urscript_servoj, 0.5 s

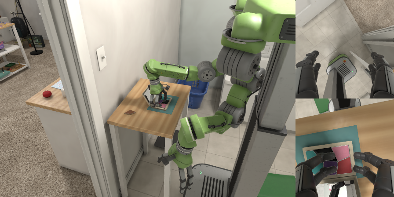R joints -15 -8 62 46 64 -146 -7, 455 -79 865, -21 2 -98, 14 99 -1, 39, tips 18 -28 130, 18 27 130, -18 28 130, -18 -28 130. L joints 64 -49 64 102 134 143 -152, 237 422 926, 20 3 -98, 79 -60 14, 126, tips 18 74 147, 18 -74 147, -18 -74 147, -18 74 147. Torso joints 742. Base. Camera 130 934 1644, 31 -76 -57, -94 -35 -3
servoj([-0.2575, -0.1324, 1.0772, 0.8080, 1.1092, -2.5544, -0.1167]) # right
rq_move(175) # right
set_thumb([0.018, -0.028, 0.130]) # right
set_index([0.018, 0.027, 0.130]) # right
set_middle([-0.018, 0.028, 0.130]) # right
set_ring([-0.018, -0.028, 0.130]) # right
servoj([1.1171, -0.8530, 1.1212, 1.7803, 2.3425, 2.4914, -2.6602]) # left
rq_move(0) # left
set_thumb([0.018, 0.074, 0.147]) # left
set_index([0.018, -0.074, 0.147]) # left
set_middle([-0.018, -0.074, 0.147]) # left
set_ring([-0.018, 0.074, 0.147]) # left
set_torso([0.742])
set_base([0.000, 0.000, 0.0000])

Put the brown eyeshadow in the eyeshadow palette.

servoj([-0.2763, -0.0589, 1.1222, 0.7293, 1.0563, -2.4131, 0.1857]) # right
rq_move(176) # right
set_thumb([0.018, -0.027, 0.130]) # right
set_index([0.018, 0.028, 0.131]) # right
set_middle([-0.018, 0.029, 0.130]) # right
set_ring([-0.018, -0.028, 0.131]) # right
set_base([0.000, 0.000, 0.0001])
